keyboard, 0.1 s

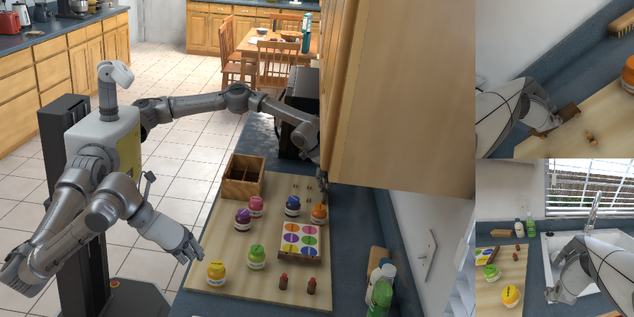R -79 683 854, 31 86 40, 79 0 -61, 31, tips 13 18 134, 17 83 135, 7 47 81, -11 43 72. L 385 851 1472, 0 100 0, -99 0 16, 0, tips 17 -41 135, 18 -59 137, 7 -47 81, -11 -43 71. Base. Camera 907, 3 45 89, 100 -6 0

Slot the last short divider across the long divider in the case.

R> x1 L> r8 thumb 1 -10 -5 index 2 12 -6 middle 0 0 -2
